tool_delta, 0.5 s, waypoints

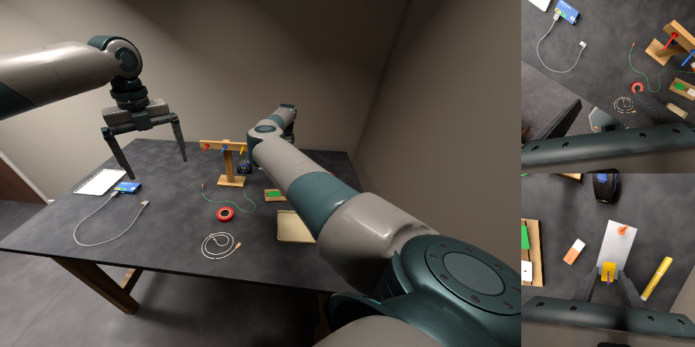R 108 563 785, 0 100 0, -2 0 100, 46. L -283 317 435, 0 100 0, 81 0 59, 128. Base. Camera 1440, 0 62 78, 100 0 0

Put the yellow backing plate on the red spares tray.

R500500507500500500500 L500499500500500500500 B500500500
